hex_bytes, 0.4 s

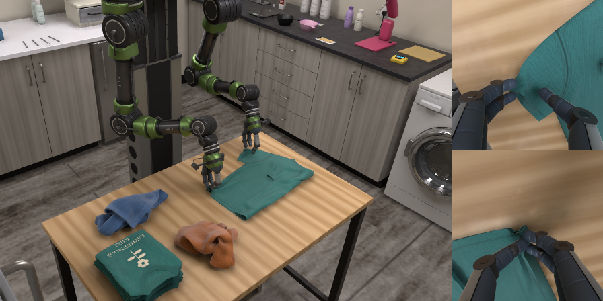R -7 1000 1258, -3 100 4, -59 -5 81, 0, tips 0 -7 145, 12 3 147, -12 4 146. L 156 997 1522, 0 100 0, 40 0 -92, 34, tips 0 26 146, 12 -25 147, -12 -25 147. Base. Camera 1851, 3 56 83, 100 -5 0

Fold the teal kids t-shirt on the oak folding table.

800800800800800800FFF8008008008008008008008008007F7800825800800800BE6800800800800800800800800800800800800
